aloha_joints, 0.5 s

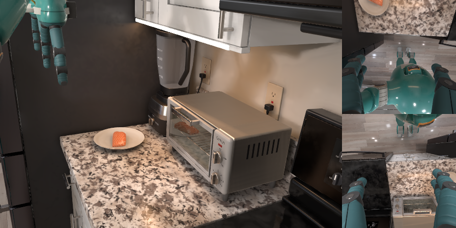R joints 170 62 -97 81 -37 115 151, 347 -135 417, 0 0 -100, 0 100 0, 126, tips 0 -75 146, 12 74 147, -12 74 147. L joints 166 62 -92 83 -38 115 -26, 349 129 408, 0 0 -100, 0 -100 0, 126, tips 0 75 145, 12 -74 147, -12 -74 147. Torso joints 429. Camera 262 -841 587, 42 83 -36, 90 -44 4
[2.898, 1.076, -1.607, 1.444, -0.672, 2.010, -0.452, 1.00, 0.000, 0.075, 0.145, 0.012, -0.074, 0.147, -0.012, -0.074, 0.147, 2.960, 1.076, -1.691, 1.419, -0.643, 2.010, 2.642, 1.00, 0.000, -0.075, 0.146, 0.012, 0.074, 0.147, -0.012, 0.074, 0.147, 0.429]

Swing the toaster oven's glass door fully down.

[2.886, 1.070, -1.617, 1.446, -0.698, 1.961, -0.411, 0.84, 0.000, 0.061, 0.146, 0.012, -0.060, 0.147, -0.012, -0.060, 0.147, 2.927, 1.065, -1.692, 1.411, -0.709, 1.962, 2.606, 0.83, 0.000, -0.061, 0.146, 0.012, 0.060, 0.147, -0.012, 0.060, 0.147, 0.429]
